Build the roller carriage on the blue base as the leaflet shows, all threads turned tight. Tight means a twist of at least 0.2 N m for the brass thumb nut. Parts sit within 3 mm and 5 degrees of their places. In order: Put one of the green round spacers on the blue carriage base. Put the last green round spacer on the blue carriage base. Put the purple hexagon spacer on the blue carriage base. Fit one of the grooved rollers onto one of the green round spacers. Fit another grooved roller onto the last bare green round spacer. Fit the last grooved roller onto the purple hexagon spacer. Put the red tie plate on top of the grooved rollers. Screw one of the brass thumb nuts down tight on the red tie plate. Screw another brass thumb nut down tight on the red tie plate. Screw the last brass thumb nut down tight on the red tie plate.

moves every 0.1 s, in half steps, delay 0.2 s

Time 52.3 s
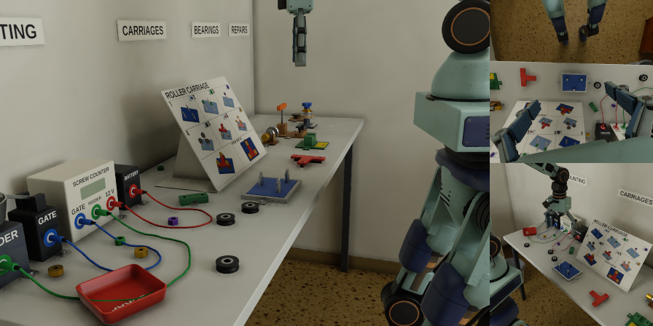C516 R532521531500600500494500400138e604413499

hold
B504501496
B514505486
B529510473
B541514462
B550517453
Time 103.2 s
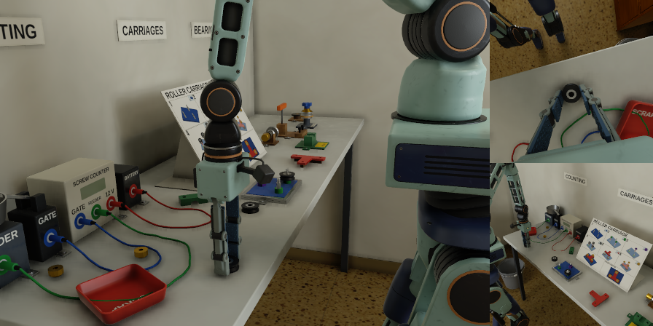C516 R489597432500600500465500406040e513443434

R499450502
R501434503
R503442503
R502464505
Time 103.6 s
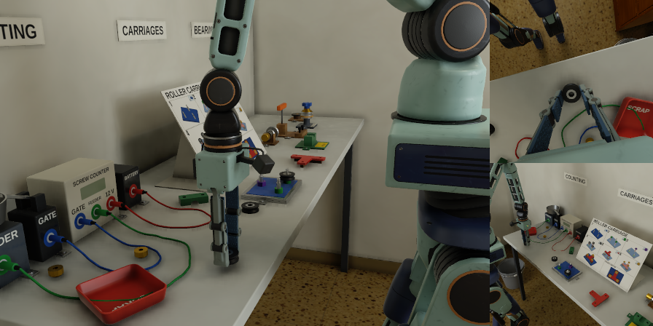C516 R489591432500600500465500406040e517439434

R498484504
hold
hold
hold
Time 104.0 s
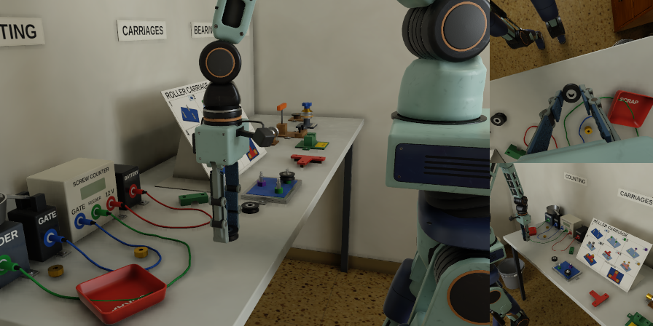C516 R489582433500600500465500406040e524432435

R502486505
R505470513
R515458537
R522454563
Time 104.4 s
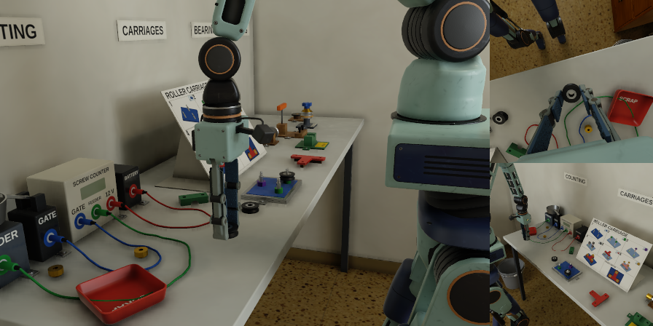C516 R490580434500600500465500406040e525432435

R528468583
R532488595
R533498598
R534500601
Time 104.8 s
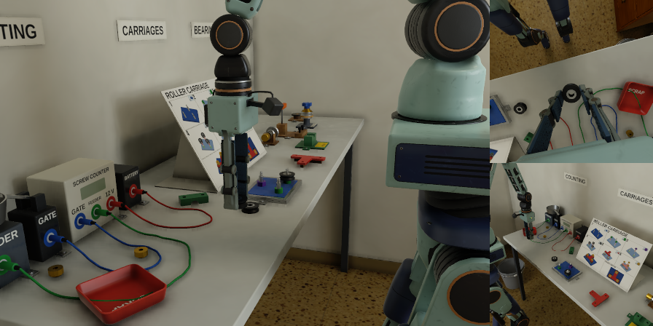C516 R495573448500600499465499406040e534425443

R534500601
R534500601
R534500601
R534500601
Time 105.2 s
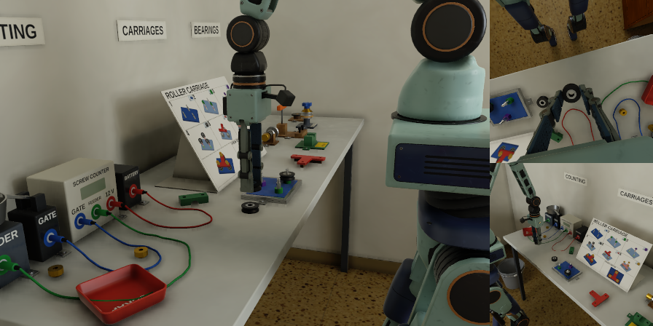C516 R502572470500600499465499406040e538424455

R533500598
R534500601
R534500601
R533502598
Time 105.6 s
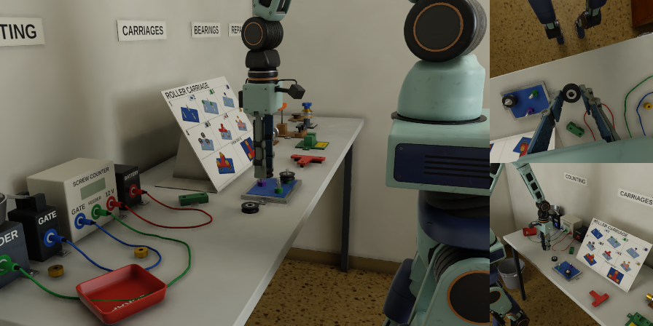C516 R509572492500600499465499406040e542425467

R534504596
R531510588
R522524563
R512536533
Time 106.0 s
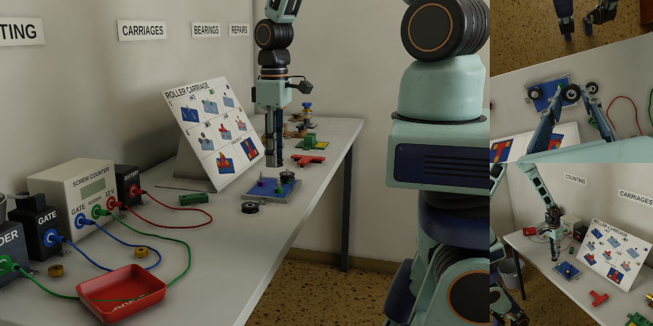C516 R516573513500600499465499406040e546428479

R504538512
R499532502
R498518499
hold
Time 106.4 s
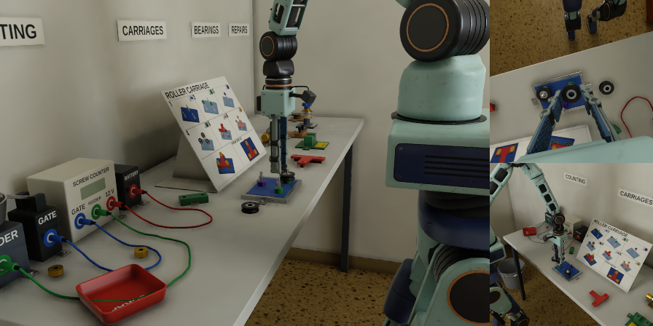C516 R518580520500600500465500406040e545434487

hold
R500506500
R500512500
R500518500
R501522498
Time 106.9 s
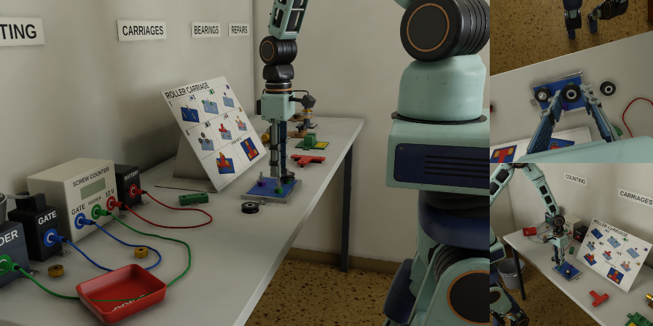C516 R518582520500600500465500406040e544435488

R501524498
R500524500
R500522500
R500518500
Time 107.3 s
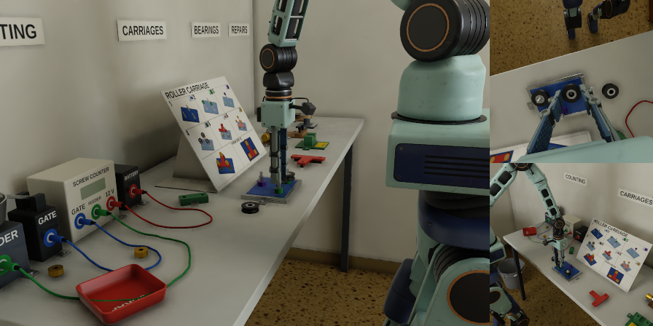C516 R518587520500600500465500406040e542438491

R500510500
R500504500500500500515
hold
R500500500
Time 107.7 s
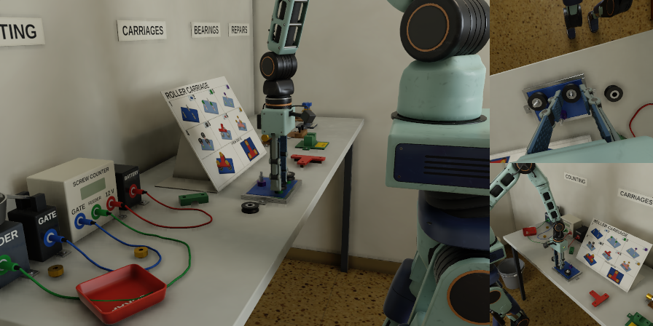C516 R518591520500600500465500406040e540441493

hold
R500498500
R500488500
R500474500
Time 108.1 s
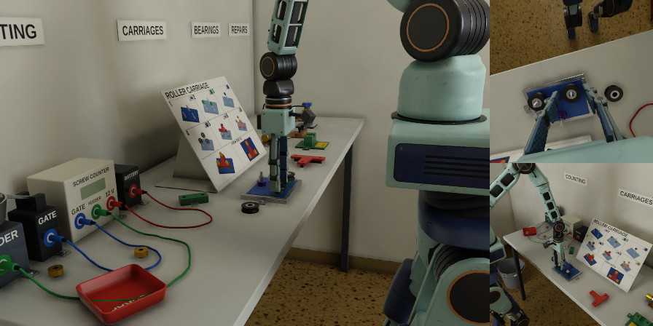C516 R518591520500600500465500406055e540441493

R500458500
R499446497500496500504
R492444492500490500500
R486452486500484500500
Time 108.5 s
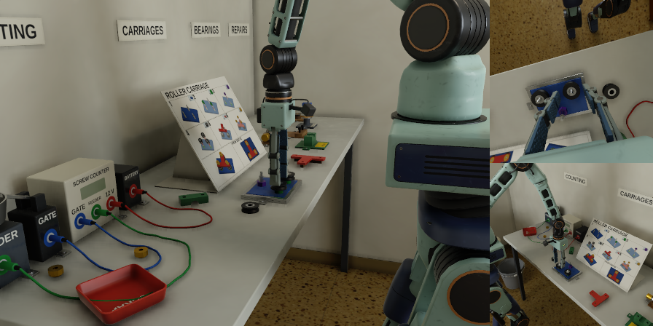C516 R518585520500600500465500406055e543437490

R485468483500486500500
R488484487500490500500
R494494493
hold
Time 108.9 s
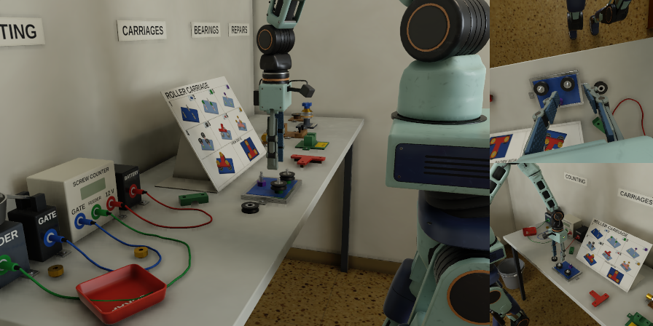C516 R516575518500600501474500403059e547431484

hold
hold
R494496493498496499500
R485492485498490499500
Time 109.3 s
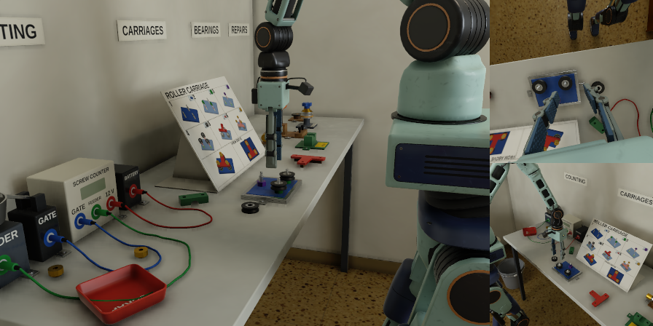C516 R515574517500600500476500403059e547430483

R469492470500482500500
R458494455500476500500
R451506445500470500500
R450522443500466500500
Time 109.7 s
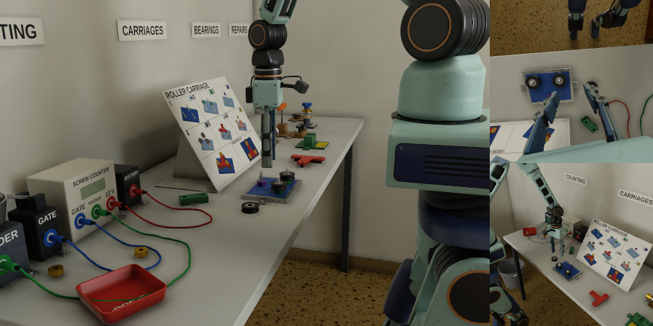C516 R511573512500600500486500401059e546430481

R459544453500466500500
R472560469500470500500
R485562483499480502500
R496554494
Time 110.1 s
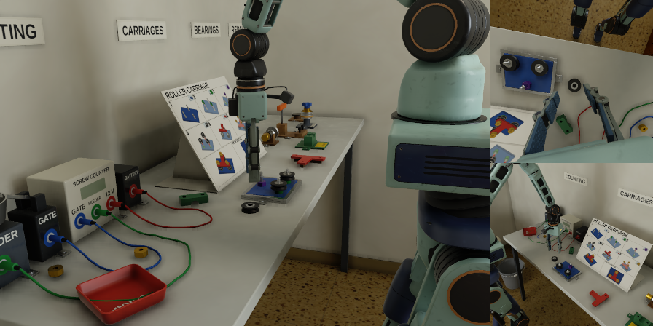C516 R501580501501600500510500401059e538432479

R500544500
R500532500500500500500
R500518500
hold
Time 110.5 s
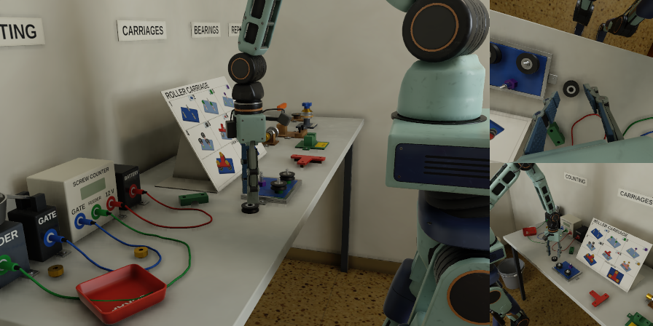C516 R500591500500600500517500401059e531440483

hold
hold
R500508500
R500518500
R500522500
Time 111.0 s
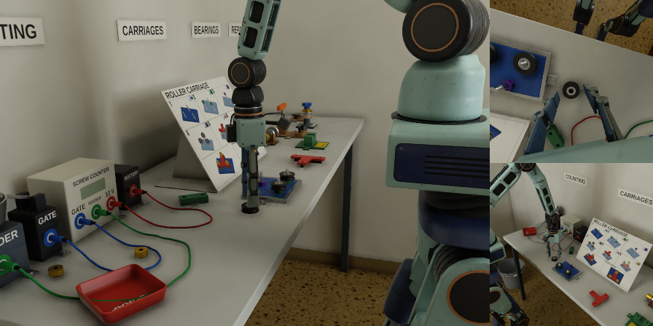C516 R500592500500600500517500401059e530442484

R500520500500500500471
R500514500
hold
hold
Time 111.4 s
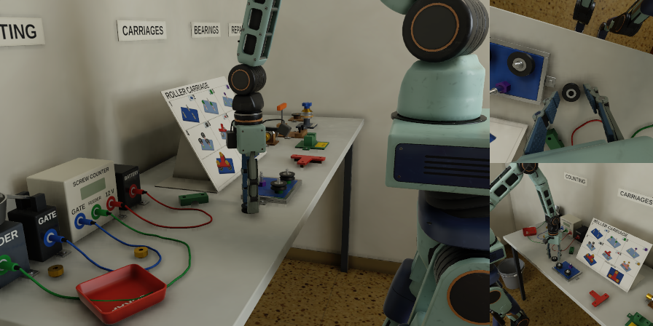C516 R500596500500600500517500401057e527445485

R500500500
hold
R500498500
R500486500
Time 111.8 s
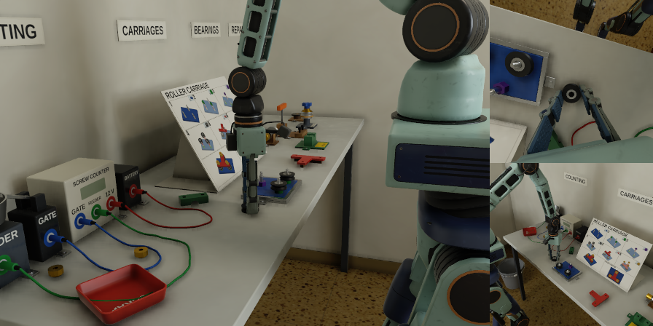C516 R500597500500600500517500401040e527446485

R500470500
R499448502500502500500
R501436503500504500500
R502444505500504500500
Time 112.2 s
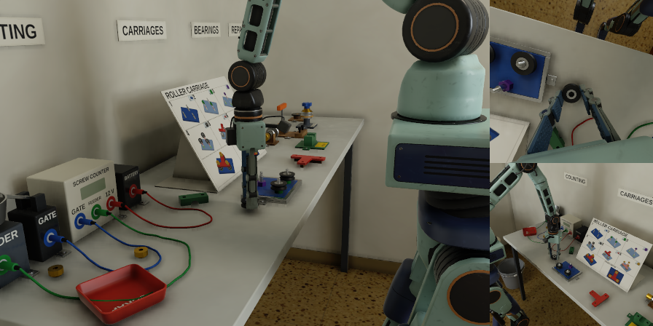C516 R500593500500600500517500401040e529443484

R501464507500506500500
R500484504
hold
hold
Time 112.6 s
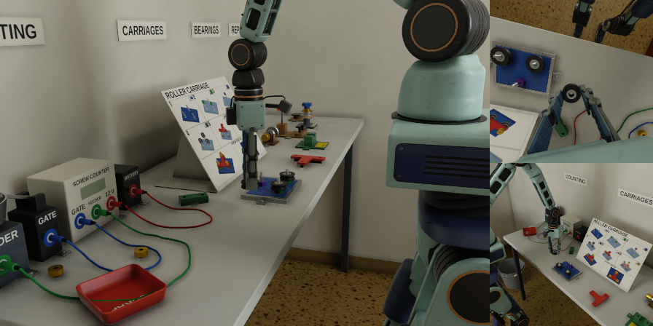C516 R500582501500600500513500401040e535435481

R500488506500502500500
R502474516500506500500
R507460540500512500500
R514456566500518500500
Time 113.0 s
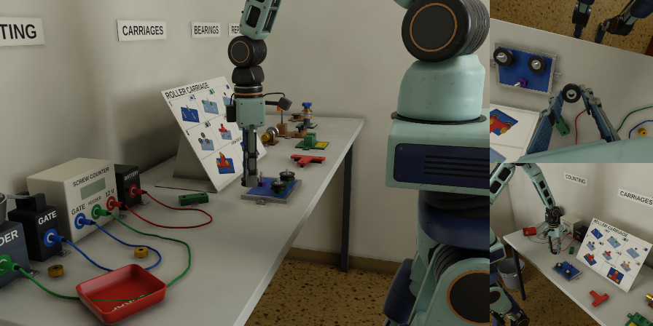C516 R500580502500600500512500401040e536435480

R520468588498522499500
R523486601500524500500
R525502601500524500500
R521510591502520501500
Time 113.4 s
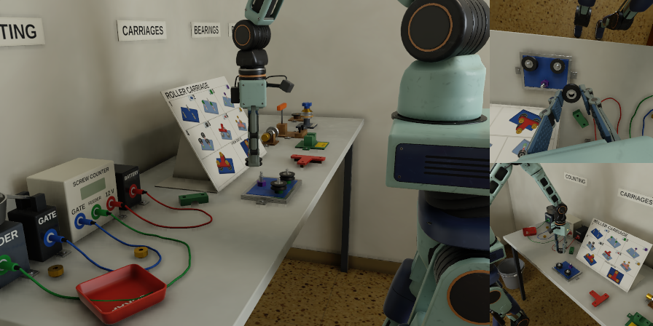C516 R503573517500600499497499400040e543432483

R516524565503514499500
R509536536
R503538514
R500532504
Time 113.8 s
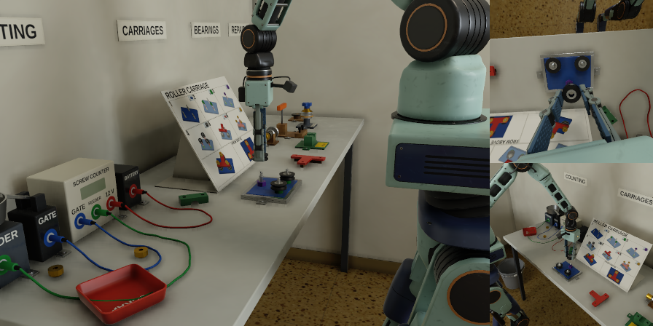C516 R507576534500600499484499401040e544438492

R500520500
hold
hold
hold
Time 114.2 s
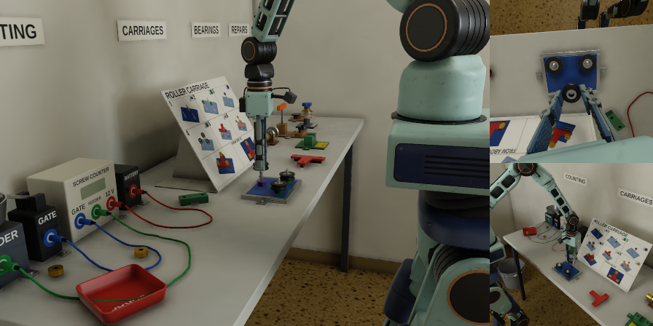C516 R507582535500600500485500401040e542442496

R501508498
R502518496
R501524498
R500528500
R500528500
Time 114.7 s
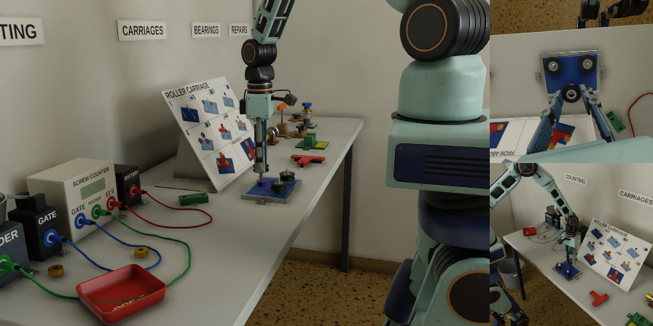C516 R508584535500600500485500401040e541443496

R500522500
R500512500
R500504500500500500515
hold
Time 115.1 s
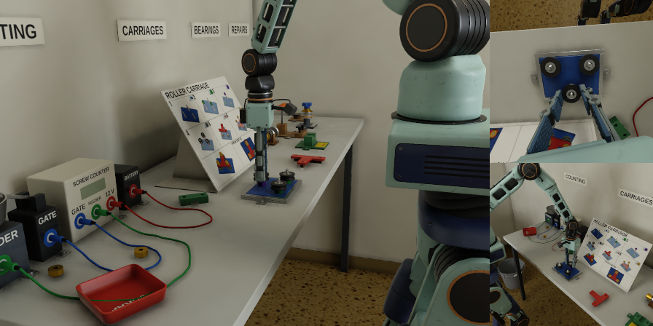C516 R508590535500600500485500401040e539447499

hold
hold
R500498500
R500488500
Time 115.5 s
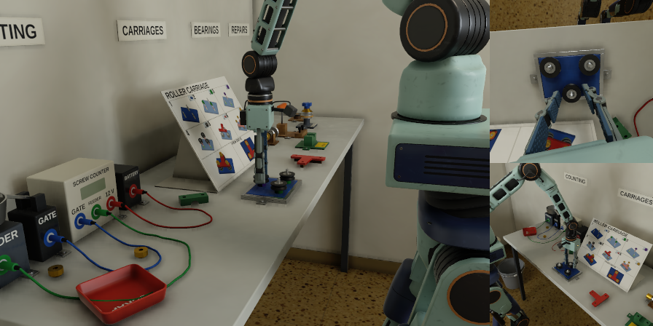C516 R508590535500600500485500401055e539447499

R500474500
R499456502
R503442503500498500492
R508444512500490500500
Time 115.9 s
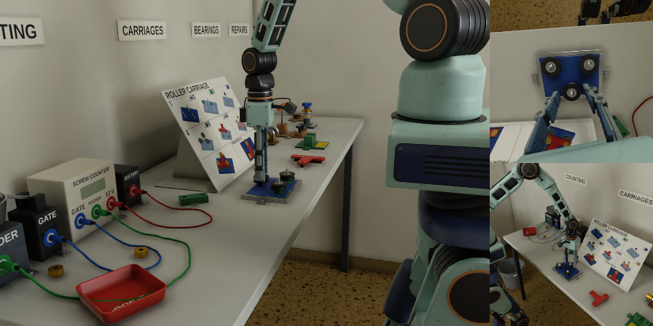C516 R508587535500600500485500401055e540446498

R514454519500484500500
R511470520498486499500
R509486515498490499500
R503496508500494500500
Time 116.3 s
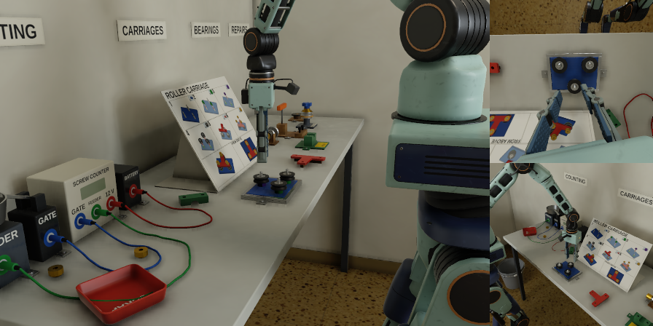C516 R509576537500600501491501400047e546439494

hold
hold
R505496509500494500500
R512494518500488500500
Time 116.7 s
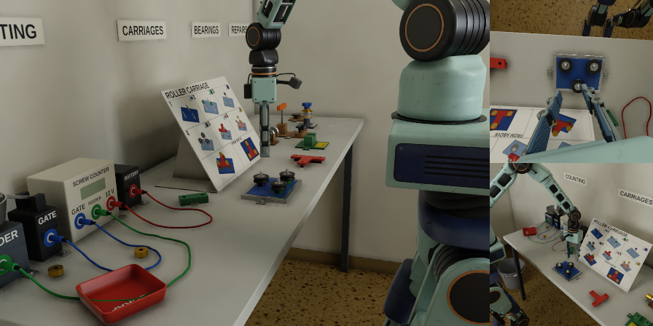C516 R510574539500600500496500400047e547439495

R522494535500478500500
R531496550500470500500
R537498558499466502500
R540502560499464502500
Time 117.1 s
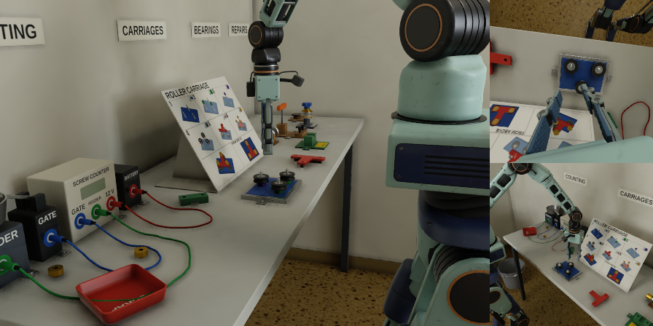C516 R513573543500600500506500400047e550439497

R541502562500462500500
R539500562500462500500
R539500562502462501500
R541500562502462501500
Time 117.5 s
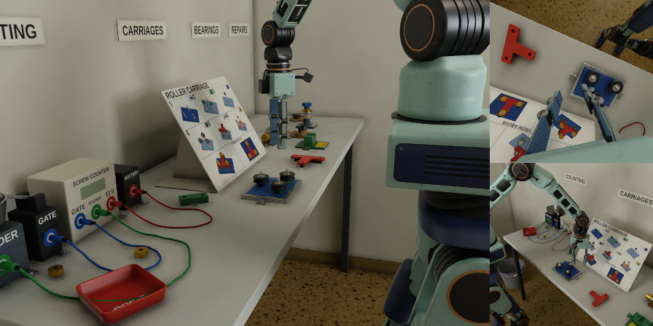C516 R521573556500600499532499405047e558443505

R539500562500462500500
R539500562500462500500
R541502562502462501500
R539502562502462501500
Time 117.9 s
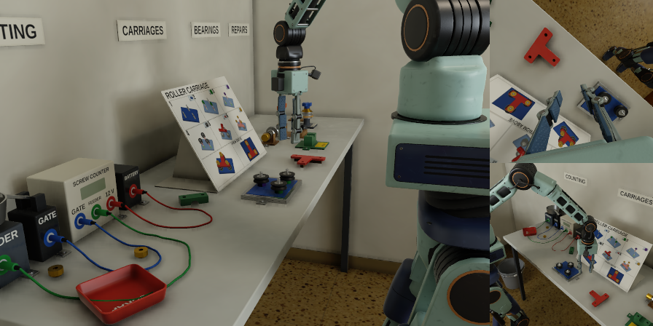C516 R530572570500600499558499418047e565449511

R539506562503462499500
R537514558503462499500
R531534550500464500500
R524552540500468500500
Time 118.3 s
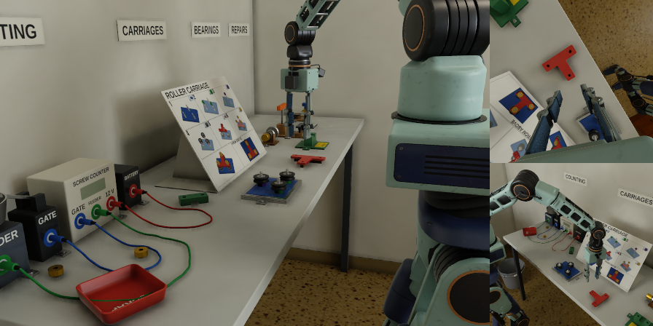C516 R538573584500600500579500438047e572457518

R516562524502476501500
R507560509502488501500
R501550503
R498538499
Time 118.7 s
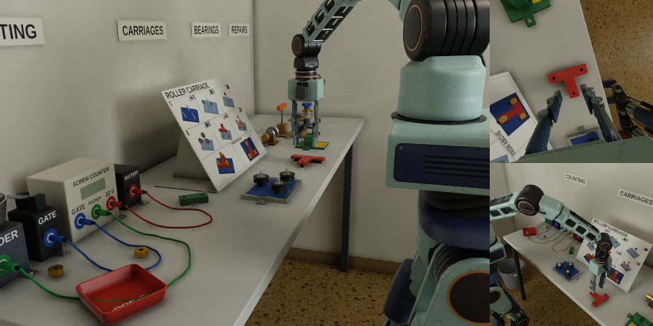C516 R544583592500600499591499459047e575469524

R500520500
hold
R500500500
hold
